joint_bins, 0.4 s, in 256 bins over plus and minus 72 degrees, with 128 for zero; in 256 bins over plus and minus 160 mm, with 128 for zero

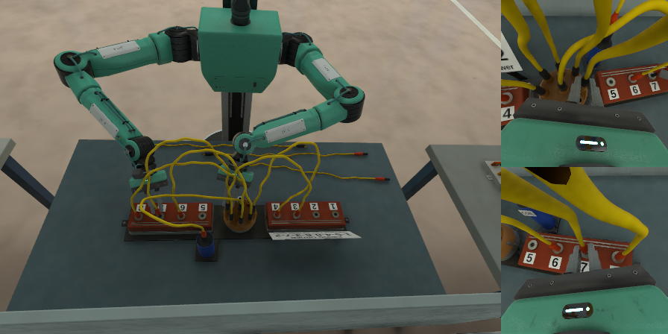R joints 100 55 -112 102 61 -39 47, 721 -279 110, 67 21 -71, 30 -95 0, 14. L joints 97 18 -104 94 51 -58 76, 715 -40 138, 68 -23 -70, -30 -95 2, 15. Torso joints 574. Base. Camera 1135 -39 945, -58 8 -81, 4 100 7

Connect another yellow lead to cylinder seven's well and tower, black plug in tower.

127 128 128 127 127 129 129 1 126 128 128 127 126 129 129 1 128 128 128 128
